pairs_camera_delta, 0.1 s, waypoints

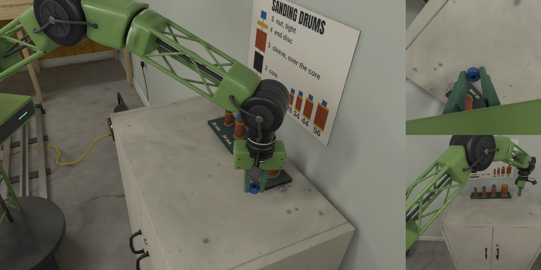R 125 136 823, -1 81 59, -100 -1 -1, 25. Base. Camera 656, 1 -81 -59

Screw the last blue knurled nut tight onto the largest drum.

position x=+24 y=-54 z=+18 rotation rx=+0.1 ry=-12.6 rz=-9.3 grip=-10 | base forward=+0 left=+0 turn_left=+0.0
